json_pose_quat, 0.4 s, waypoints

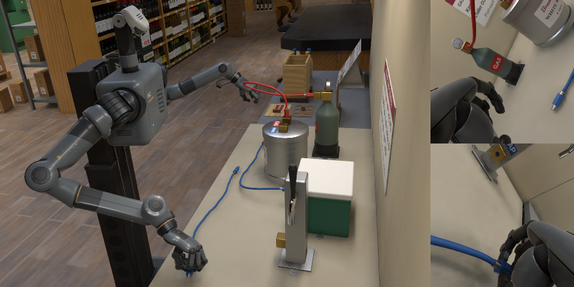R 322 -481 28, 3 -38 -93, 97 -21 12, 2, tips 15 32 106, 25 59 109, 6 41 78, -14 42 56. L 443 551 193, 29 22 -93, -83 54 -13, 18, tips 17 -22 108, 26 -70 109, 6 -44 75, -13 -40 66. Base. Camera 611 -1353 872, -18 89 -42, 98 16 -9
{"right": {"position": [0.322, -0.481, 0.028], "rotation": [0.161, 0.771, 0.607, -0.106], "gripper": 0.002, "thumb": [0.015, 0.032, 0.106], "index": [0.025, 0.059, 0.109], "middle": [0.006, 0.041, 0.078], "ring": [-0.014, 0.042, 0.056]}, "left": {"position": [0.443, 0.551, 0.193], "rotation": [0.183, -0.481, 0.857, 0.026], "gripper": 0.018, "thumb": [0.017, -0.022, 0.108], "index": [0.026, -0.070, 0.109], "middle": [0.006, -0.044, 0.075], "ring": [-0.013, -0.040, 0.066]}, "base": [0.000, 0.000, 0.000]}

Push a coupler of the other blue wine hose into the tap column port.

{"right": {"position": [0.402, -0.435, 0.063], "rotation": [0.156, 0.620, 0.754, -0.149], "gripper": 0.000, "thumb": [0.021, 0.049, 0.098], "index": [0.024, 0.040, 0.096], "middle": [0.006, 0.041, 0.077], "ring": [-0.013, 0.042, 0.056]}, "left": {"position": [0.444, 0.551, 0.192], "index": [0.026, -0.071, 0.110], "middle": [0.006, -0.044, 0.074], "ring": [-0.013, -0.040, 0.067]}}
